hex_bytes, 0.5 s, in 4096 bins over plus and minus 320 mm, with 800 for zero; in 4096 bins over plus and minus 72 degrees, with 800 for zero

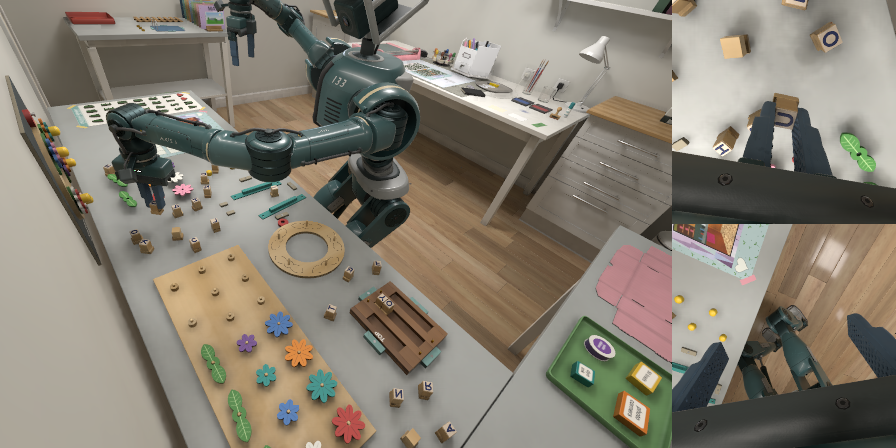R -277 317 1164, 0 100 1, 22 -1 98, 110. L -384 523 603, -1 100 -1, -100 -1 7, 17. Base. Camera 598, 9 66 74, 99 -13 0

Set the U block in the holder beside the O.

8008008008008008000009144AF7C27FC8039E1E8B800800800
